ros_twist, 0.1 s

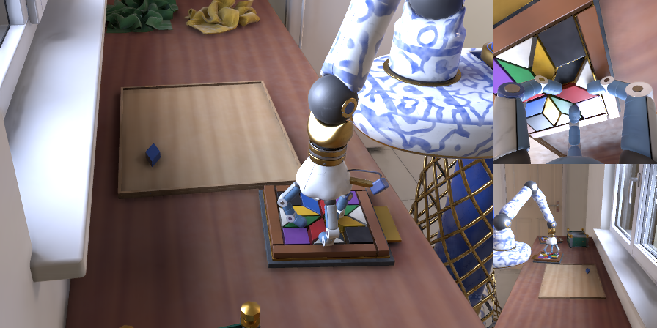R 359 302 27, 0 1 -100, 86 50 0, 42, tips 0 -29 132, 25 14 132, -26 14 132. Base. Camera 640 1050 667, -17 -82 -54, -98 18 3

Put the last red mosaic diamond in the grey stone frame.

twist: {linear: {x: 0.000, y: 0.000, z: 0.000}, angular: {x: 0.00, y: 0.00, z: 0.00}}
gripper: {position: 0.045}
thumb: {thumb_x: 0.000, thumb_y: 0.000, thumb_z: 0.000}
index: {index_x: 0.000, index_y: 0.000, index_z: 0.000}
middle: {middle_x: 0.000, middle_y: 0.000, middle_z: 0.000}
cmd_vel: {linear: {x: 0.000, y: 0.000}, angular: {z: 0.00}}
